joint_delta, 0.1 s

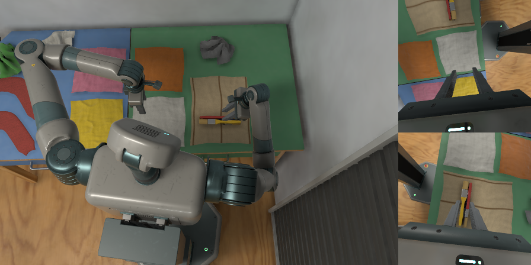R joints 13 20 -6 116 51 -115 -68, 477 -201 933, -1 41 -91, 99 13 5, 30. L joints 81 38 -89 137 82 -92 16, 411 138 1082, 0 0 -100, -99 -13 0, 50. Torso joints 876. Base. Camera -131 -153 2357, 34 4 -94, 13 -99 1

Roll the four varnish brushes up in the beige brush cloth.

R496509491502495505497503 L488478491492482502515500 B500500500
